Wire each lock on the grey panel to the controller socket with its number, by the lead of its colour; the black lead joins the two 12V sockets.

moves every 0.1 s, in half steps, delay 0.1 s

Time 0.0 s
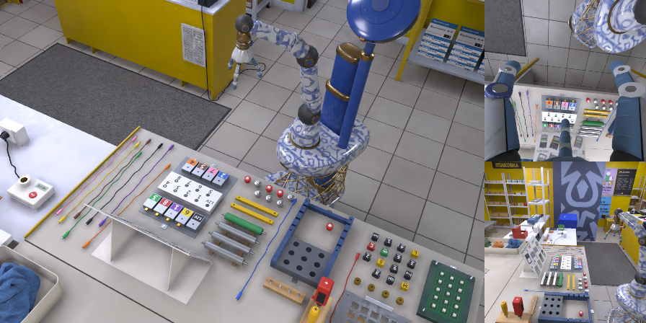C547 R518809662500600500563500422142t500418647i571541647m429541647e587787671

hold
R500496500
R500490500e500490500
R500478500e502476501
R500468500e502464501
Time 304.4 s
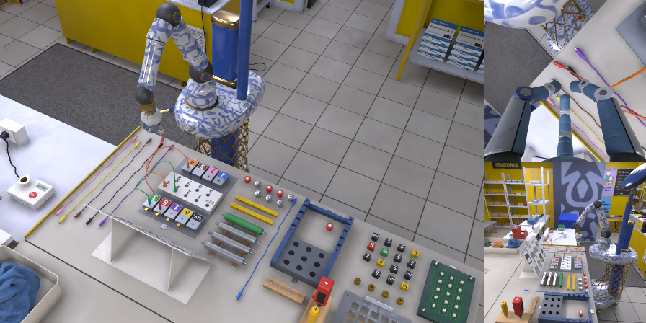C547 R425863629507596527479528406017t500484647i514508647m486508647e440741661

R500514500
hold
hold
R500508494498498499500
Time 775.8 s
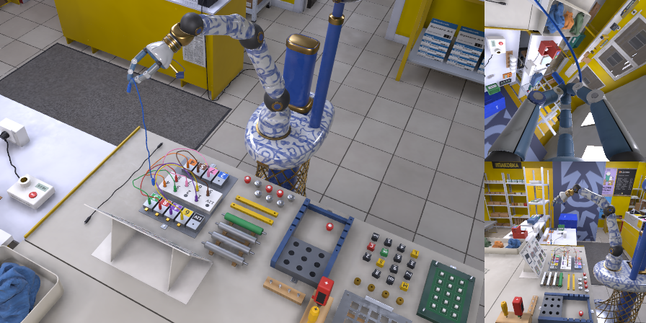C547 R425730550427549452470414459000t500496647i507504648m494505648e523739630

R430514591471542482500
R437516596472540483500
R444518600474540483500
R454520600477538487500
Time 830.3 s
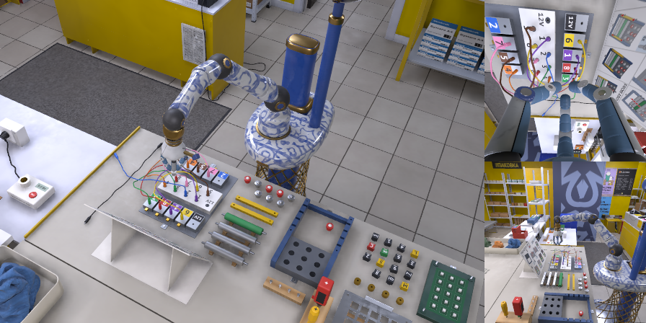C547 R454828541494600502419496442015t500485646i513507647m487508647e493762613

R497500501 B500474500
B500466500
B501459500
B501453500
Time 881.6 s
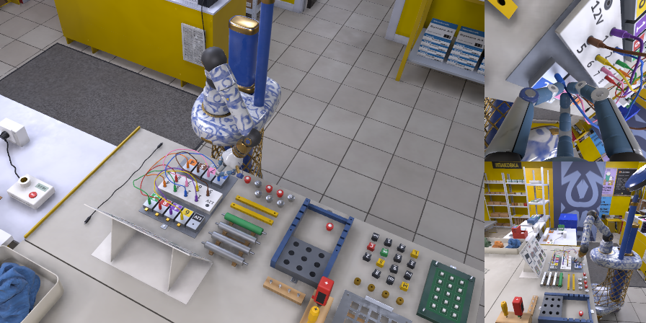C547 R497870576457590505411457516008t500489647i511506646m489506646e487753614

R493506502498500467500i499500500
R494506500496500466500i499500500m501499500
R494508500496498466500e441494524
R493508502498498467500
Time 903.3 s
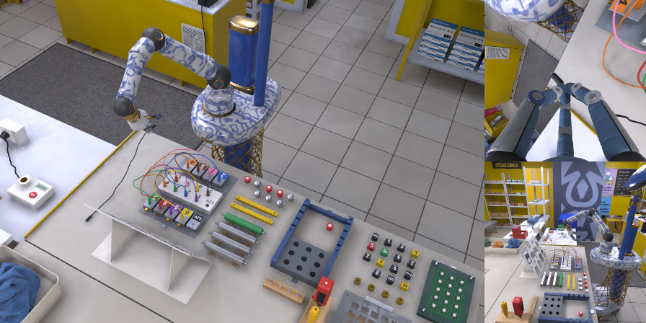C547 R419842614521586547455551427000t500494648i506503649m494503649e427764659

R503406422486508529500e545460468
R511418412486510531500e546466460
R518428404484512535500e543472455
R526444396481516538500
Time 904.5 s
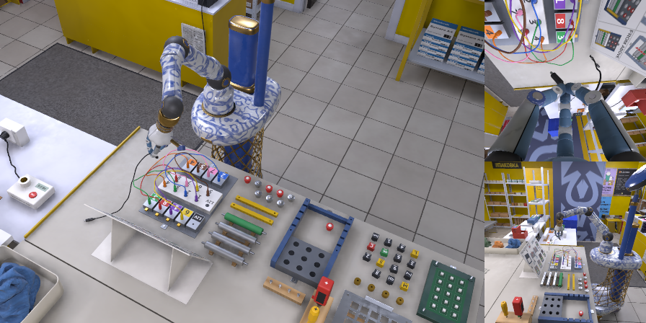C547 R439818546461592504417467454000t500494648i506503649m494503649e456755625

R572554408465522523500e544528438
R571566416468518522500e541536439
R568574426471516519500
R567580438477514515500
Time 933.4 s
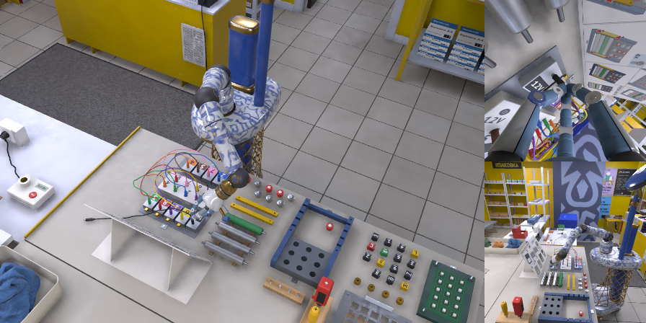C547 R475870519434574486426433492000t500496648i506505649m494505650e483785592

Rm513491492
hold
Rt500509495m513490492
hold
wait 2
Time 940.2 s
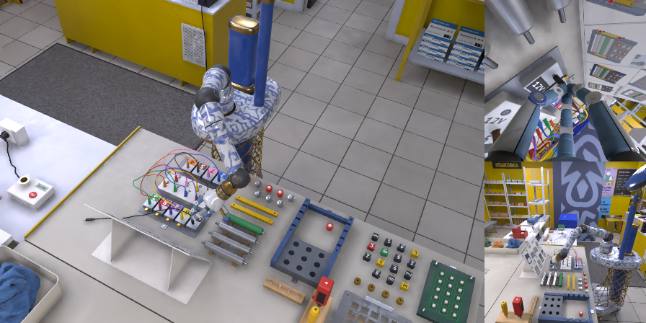C547 R475870519434574486426433492000t500496648i506506650m494506650e483786592

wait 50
R500506500t500507496i489491493m511491493
R498500499t500501498i496495495m504494495
R494498500502500494500t500495499i502498497m498498497
R489496500503500486500t500494499i504500498m496500497
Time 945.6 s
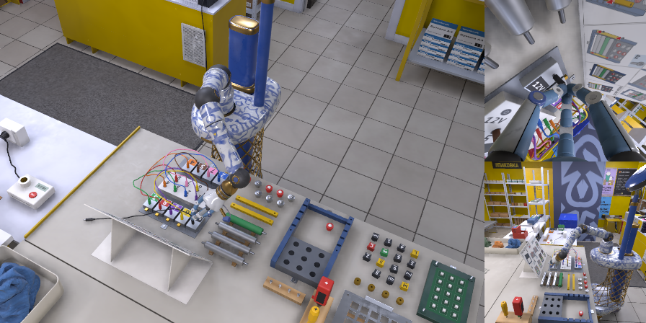C547 R475870519435574486426433492000t500494648i507505648m494506649e483785592

R487496499505500476500t500495499i504501498m496501498
R487498499507498471500m497501499
R490500498509498467500
R494502500507498466500
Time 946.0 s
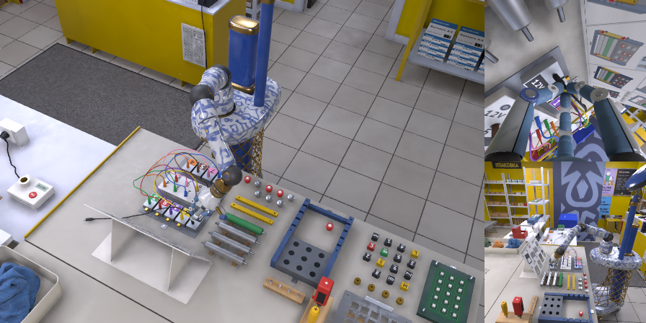C547 R473870519448585489416447489007t500489646i510505646m490506646e474783594

R494504500507500466500
R494506500509500467500i499500500
R493506497509500467500
R494506498507498466500i499500500
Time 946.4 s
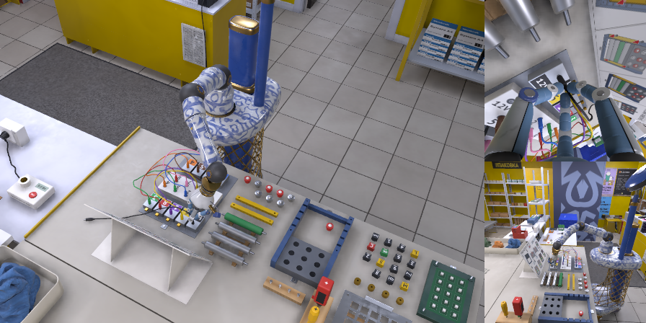C547 R472871519467594493407467487008t500488646i511506646m490506646e468784596

R494508500507500466500m501500500
R494510500506500468500
R494508500504500478500
hold
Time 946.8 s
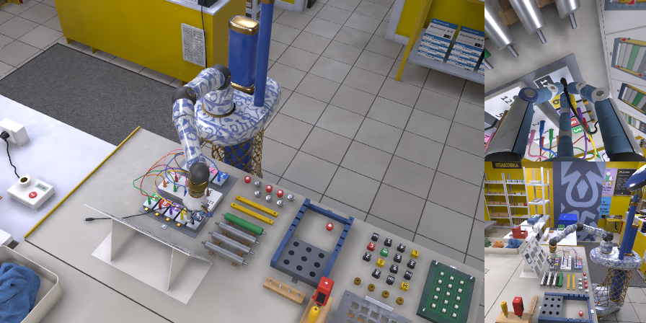C547 R472872518492600498401492485008t500488646i510506646m490506646e459790597

R500500500
Ri499500501
Rt500503499i497499499m503498499
R503500499t500509495i489494493m512493493
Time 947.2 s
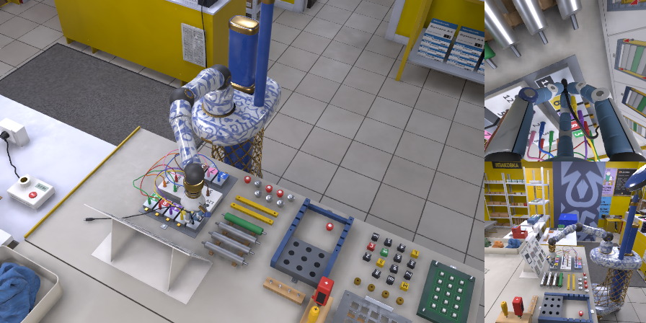C547 R472873519494600499401494485008t500488646i510506646m490506646e459791597

R506502500t500515492i482489487m519489487
R504504501t500516491i480488485m521488485e496506499
R502508501
R500512500
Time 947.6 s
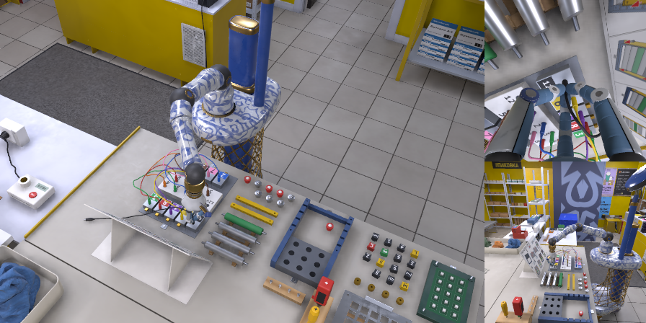C547 R472873519494600499401494485002t500492645i508504645m492505645e458791597

R500516500
R500518500t500511494i484491490m516491489
R500520500t500507496i489494494m511493493
R500524500t500503499i495497498m506497497
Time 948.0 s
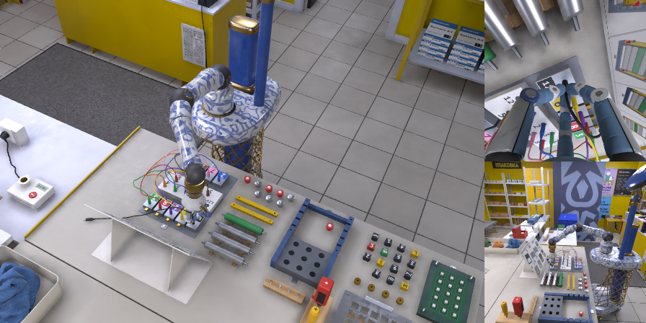C547 R472873519494600498401494485002t500492645i508504645m492505645e459791597

R500526500t500502499i496498498m505497498
hold
hold
hold
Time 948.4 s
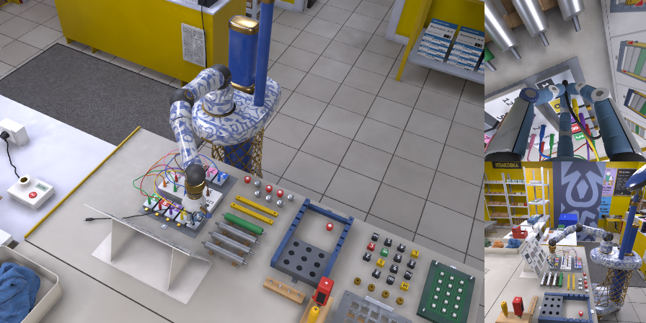C547 R473874518494600498401494485003t500491645i509505645m492505645e459792597

hold
R500520500
R500522500
R499524502
R500526500
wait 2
R498516499t500502500i496498499m504497499
R499508502t500501500i499499500m501499500
R500506500t500499500i501500500m499500500
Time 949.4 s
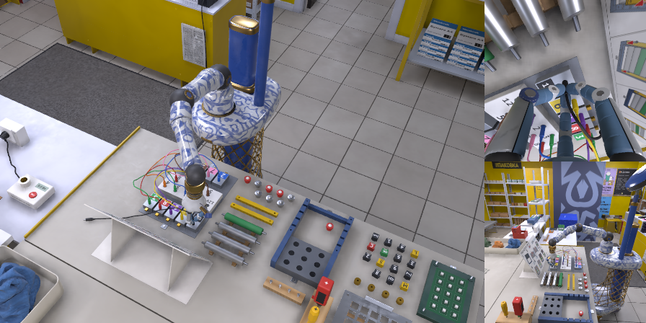C547 R473874518494600498401494485004t500491645i509505645m491505645e459792597

R500502500i501501500m499501500
R504486501
R512464503
R528442505
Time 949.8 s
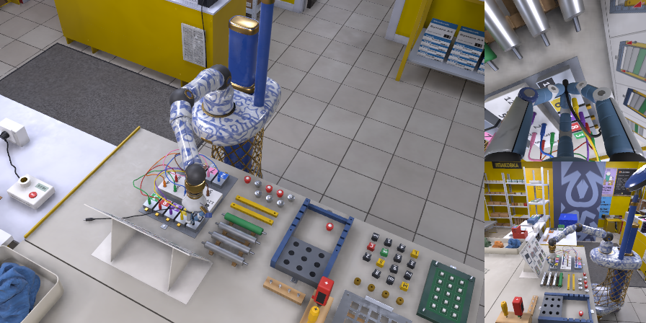C547 R473872519494600499401494485006t500490645i511506645m490506645e459791597

R540428507499498502500t500498500m499500500e514464508
R535414509492492503500t500496501i501500501m498501501
R522402511483484504500i502501501
R499404513479472505500t500497501i502501501m498501501
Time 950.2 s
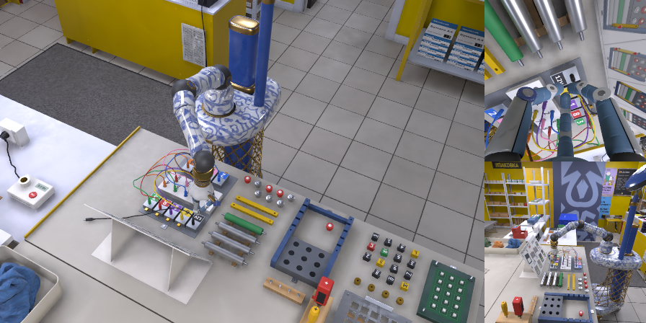C547 R480856520493600494402492482009t500488645i511506645m489507646e461782599

R480414514480460507500t500498501e467438558
R456432515482450512500e457452560
R437446518485442516500i501500501e452462563
R420466523492436520500m499500500e449476559
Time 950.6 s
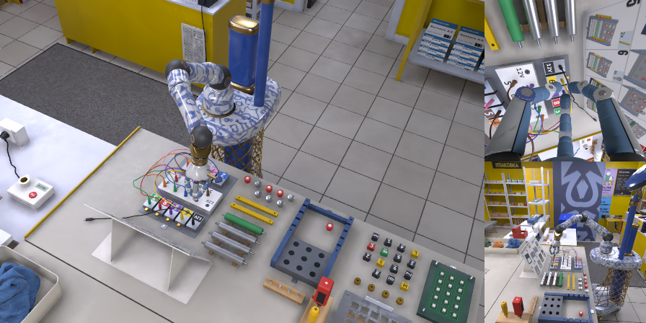C547 R472838523490596476416479450013t500485646i513507646m488507646e452767615

R406480526496432526500e447484559
R397492528499428530500e447492559
R392496529500426532500e447498559
R388504527504424538500e449506553
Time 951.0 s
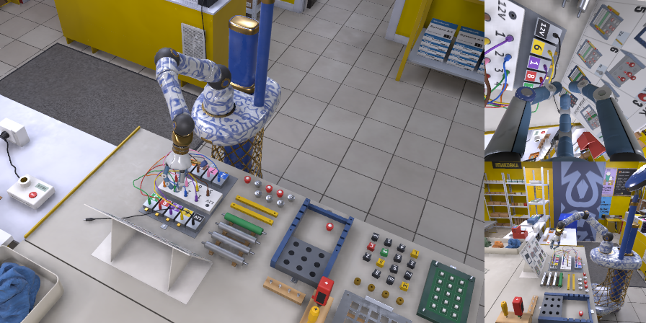C547 R452835528485593467457464417014t500485646i513507647m487507646e441764627

R382510527507422542500e453512548
R380516526512422546500e455518543
R381520524516424547500e460522536
R382528521520424549500e464526527
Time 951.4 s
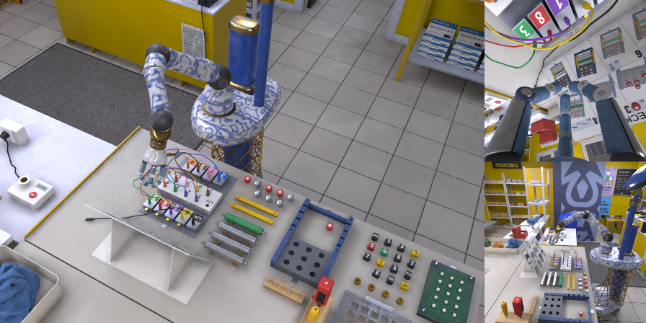C547 R427838533476590463518467407014t500485646i513507647m487507646e432768637

R386534518522424547500e466530521
R392538513527426547500e471532512
R397544511529428548500e475534503
R406548504531430547500e481536495
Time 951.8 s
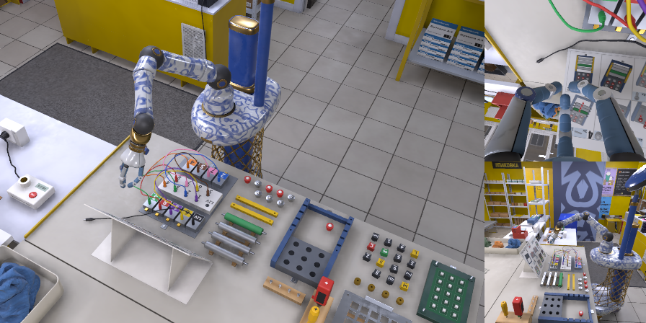C547 R406845536467587464565493425014t500485646i513507647m487507646e427773640

R415550499532434545500e485538488
R426554492533438543500e489540479
R439556487532440540500e494540472
R452558481530444538500e498540467
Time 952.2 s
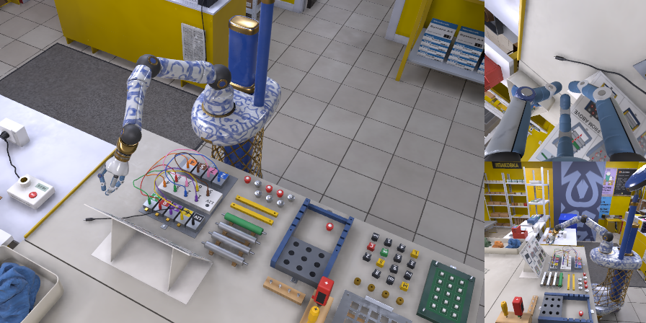C547 R387857536457583466589534471014t500485646i513507647m487507646e423783636

R459560478532448534500e502544462
R470558478529456531500e505542461
R476556480526462527500e506540464
R485550483520470521500
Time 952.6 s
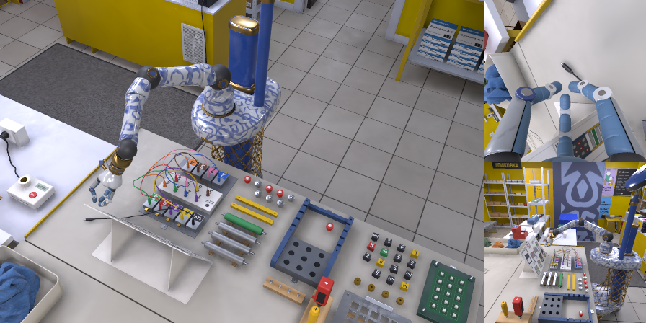C547 R380868532451581468584554506014t500485646i513507647m487507646e423790630

R493546484516478515500
R497540486513482511500
R499532487511486511500
R499524491508492507500
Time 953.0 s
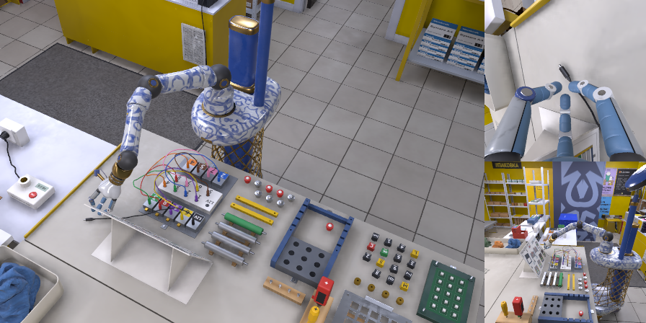C547 R378877529448579469576560526014t500485646i513507647m487507646e424797624

R498518493505494504500
R498514495503496503500
R497510497
R499504497
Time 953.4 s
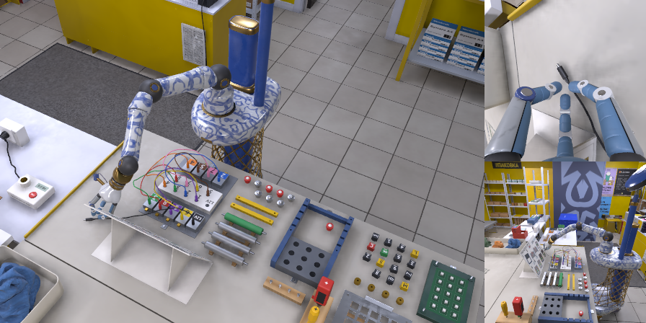C547 R377881528446579470572562531014t500485646i513507647m487507646e426801621

R500500500500500500500
R500500500
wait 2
R498502499500498500500
R496508500
R494510500500496500500
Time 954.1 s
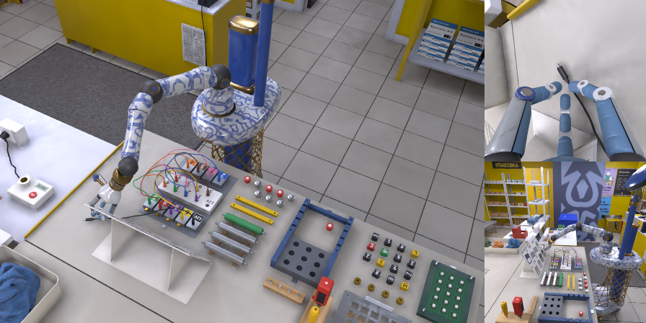C547 R377882528446579469572562532014t500485646i513507647m487507646e425801621

R494510498
R494510498
R494508498
R496506499
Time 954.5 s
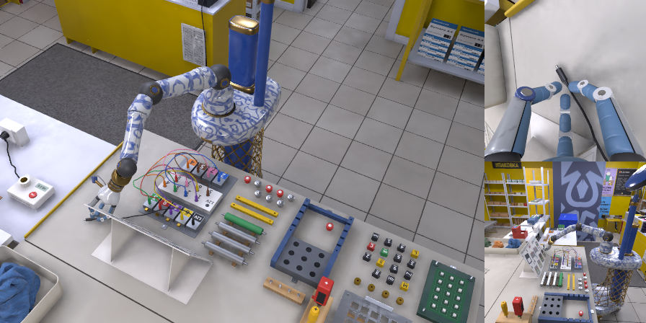C547 R375884527447579469572561533014t500485646i513507647m487507646e425803621

R500506500
R500506500
R500506500
R500506500i500501500
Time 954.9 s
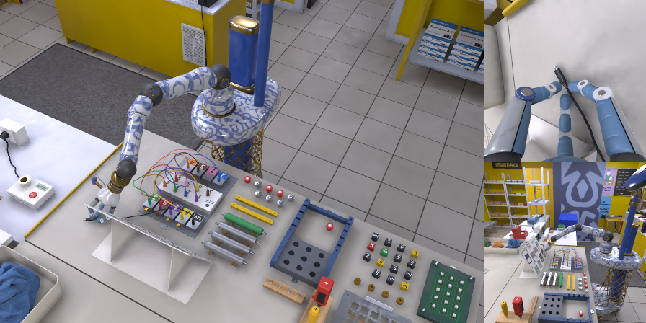C547 R375885527447579468572562533013t500485646i513506646m487507646e425804620

R500506500
R500498500
Ri501503501m500501501
Ri501503501
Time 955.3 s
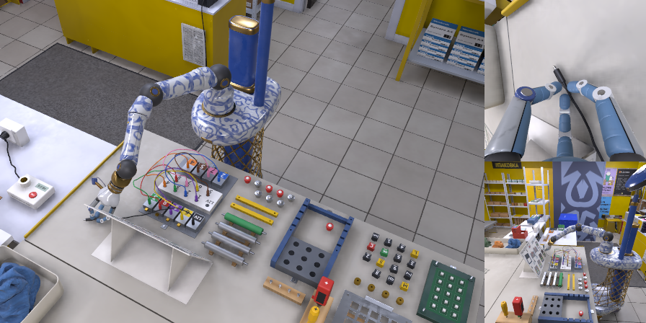C547 R375885527447579468572562533013t500485646i512506646m487507646e426804620

R500500500
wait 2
R501500498t500505500i496499501m505497500
Ri496498500
R501504498t500505500i496498500m505497500
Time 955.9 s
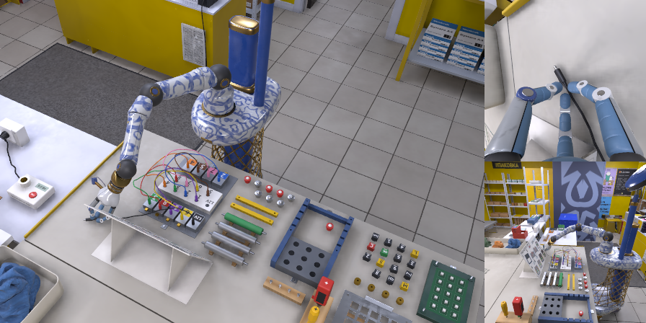C547 R375885527447579468572562533009t500488646i511506647m489506647e426804620

R501506498t500505500i495497500m505497500
R500506500t500505500m505497499
R500506500t500505500i495498500m506498500
Rt500506499i493498499m507498499
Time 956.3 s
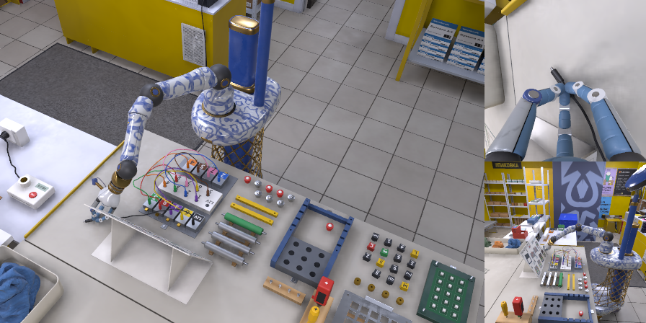C547 R376886527447579468572562533001t500492648i508503647m492503648e426804620

Rt500507499i493498499m507497499
R498498499t500505498i495499498m505498498
R496488499t500509496i490497495m510495495
R498474499t500513493i484493491m516492490
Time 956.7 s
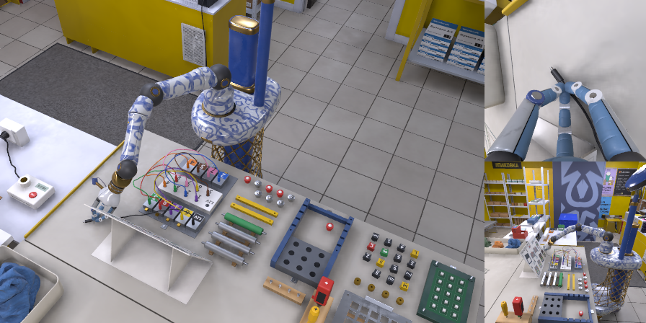C547 R376885527447579468572561533000t500493649i508503649m493503649e426803620

R499460502t500516492i480490488m520489487
R499456502t500515492
R500460500t500515492i481490488
R500474500
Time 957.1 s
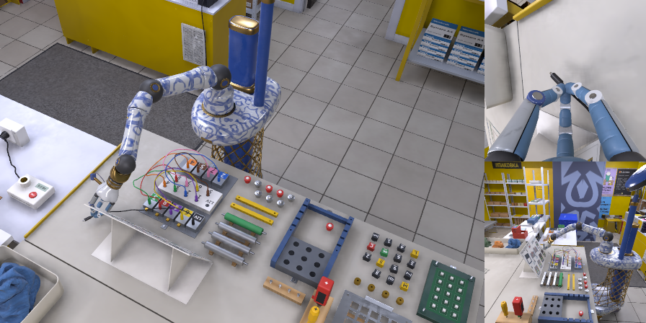C547 R375876527447579468572562533000t500494648i507503649m494504649e426798621

R500490500
hold
hold
hold
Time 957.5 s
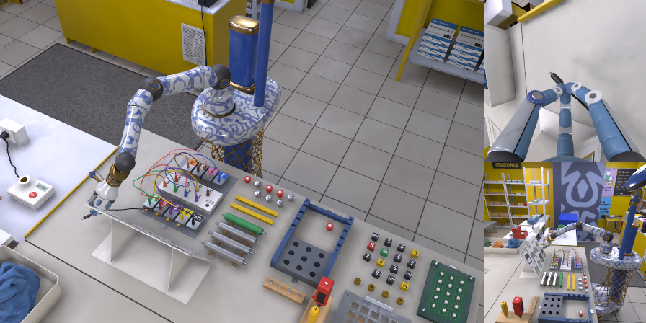C547 R375875527447579468572561533000t500494648i507503649m494504649e426798621

hold
hold
hold
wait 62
R505476509504500501500
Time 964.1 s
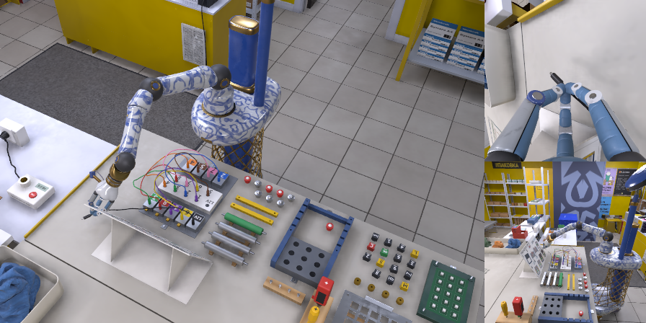C547 R375875527447579468572561533000t500494648i507503649m494504649e426798621

R510452519506500502500e498466516
R514430531503506499500e494452532
R514422540497514492500e494442543
R523416546490520487500
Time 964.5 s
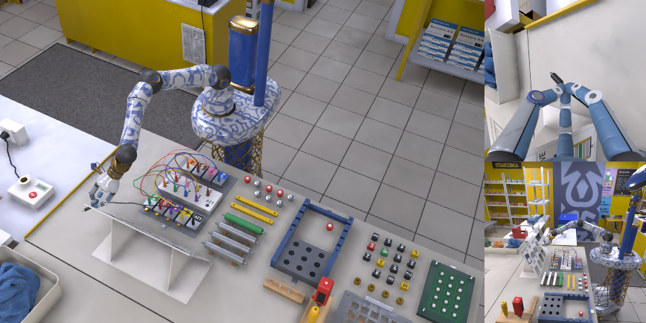C547 R378863532446579471574560530000t500494648i507503649m494504649e425788627

R535414548487526484500
R547418551485534483500
R556422550484542481500
R567428548480552479500e525436535
